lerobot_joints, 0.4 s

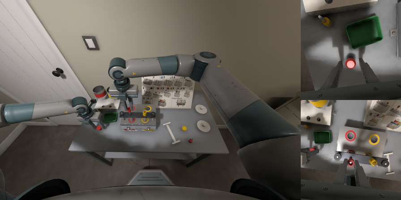R joints 89 1 -90 100 -92 91 -80, 483 126 228, 0 0 -100, -2 -100 0, 23. L joints 73 65 -103 118 -112 68 -123, 460 371 30, 0 0 -100, -2 -100 0, 55. Torso joints 781. Base. Head 0 49. Camera 134 3 704, 66 0 -75, 0 -100 0
{"right_j1.pos": 88.5, "right_j2.pos": 1.0, "right_j3.pos": -89.6, "right_j4.pos": 100.1, "right_j5.pos": -91.7, "right_j6.pos": 90.5, "right_j7.pos": -80.0, "right_grip.pos": 18, "left_j1.pos": 72.6, "left_j2.pos": 65.1, "left_j3.pos": -103.4, "left_j4.pos": 118.2, "left_j5.pos": -111.6, "left_j6.pos": 68.2, "left_j7.pos": -122.9, "left_grip.pos": 43, "t1.pos": 781.3, "forward.pos": 0.0, "left.pos": 0.0, "turn_left.pos": 0.0, "pan.pos": -0.1, "tilt.pos": 48.7}

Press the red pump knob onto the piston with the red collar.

{"right_j1.pos": 85.3, "right_j2.pos": 0.9, "right_j3.pos": -92.4, "right_j4.pos": 99.6, "right_j5.pos": -95.3, "right_j6.pos": 88.1, "right_j7.pos": -80.2, "right_grip.pos": 0, "left_j1.pos": 71.7, "left_j2.pos": 64.8, "left_j3.pos": -103.5, "left_j4.pos": 117.5, "left_j5.pos": -112.2, "left_j6.pos": 67.5, "left_j7.pos": -122.9, "left_grip.pos": 11, "t1.pos": 781.3, "forward.pos": -0.1, "left.pos": -0.1, "turn_left.pos": 0.0, "pan.pos": -0.2, "tilt.pos": 48.6}
